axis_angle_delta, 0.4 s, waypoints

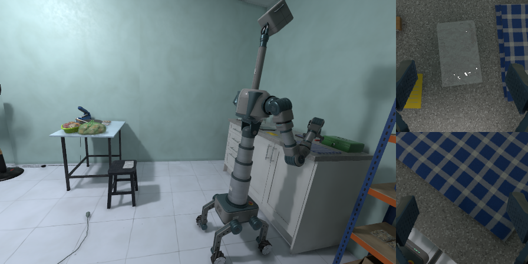R 485 -154 287, 57 42 -71, 59 -80 0, 96. L 565 182 356, 65 -9 -76, -13 -99 0, 96. Base. Camera -779 -1054 584, 32 92 -25, 95 -30 9

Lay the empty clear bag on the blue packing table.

right position: 0.0 0.0 0.0; rotation: 1.00 -0.02 0.01 0.1
left position: 2.1 0.0 -4.2; rotation: 0.02 0.77 0.63 5.2; gripper: 4.0
